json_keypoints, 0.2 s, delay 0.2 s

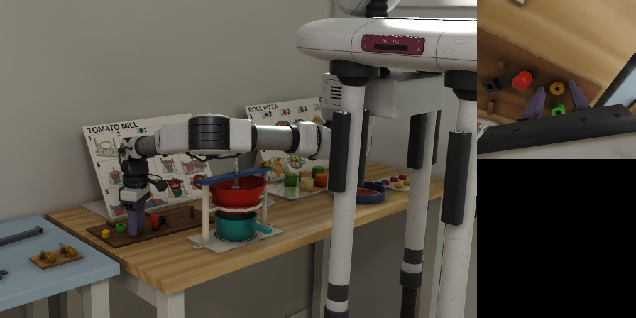R 698 312 30, 0 1 -100, -58 81 0, 46. Base. Camera -654 1184 622, 71 -66 -24, -68 -74 1
{"arm": {"points": [698.4, 311.5, 150.1, 717.5, 285.5, 30.0, 679.3, 338.8, 30.3]}, "base": [0.0, 0.0, 0.000]}

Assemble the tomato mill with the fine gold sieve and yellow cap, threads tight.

{"arm": {"points": [697.6, 311.8, 142.2, 705.1, 302.2, 22.2, 690.3, 323.0, 22.3]}}
